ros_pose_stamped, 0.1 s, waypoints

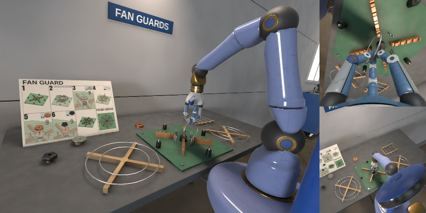R 427 -3 135, -1 0 -100, 100 0 -1, 0, tips 0 -5 147, 6 4 147, -6 4 148. Base. Camera -86 601 395, 77 -59 -25, -58 -81 10
pose: {position: {x: 0.4275, y: -0.0025, z: 0.1352}, orientation: {x: -0.706, y: -0.708, z: 0.004, w: 0.004}}
gripper: {position: 0.0000}
thumb: {thumb_x: 0.0000, thumb_y: -0.0054, thumb_z: 0.1469}
index: {index_x: 0.0059, index_y: 0.0038, index_z: 0.1469}
middle: {middle_x: -0.0056, middle_y: 0.0038, middle_z: 0.1475}
base: {forward: 0.0000, left: 0.0000, turn_left: 0.000}

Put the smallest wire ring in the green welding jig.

pose: {position: {x: 0.4414, y: -0.0003, z: 0.1152}, orientation: {x: -0.707, y: -0.707, z: 0.006, w: 0.000}}
gripper: {position: 0.0037}
thumb: {thumb_x: 0.0000, thumb_y: 0.0070, thumb_z: 0.1405}
index: {index_x: -0.0093, index_y: -0.0058, index_z: 0.1369}
middle: {middle_x: 0.0104, middle_y: -0.0059, middle_z: 0.1372}
base: {forward: 0.0000, left: 0.0001, turn_left: 0.000}
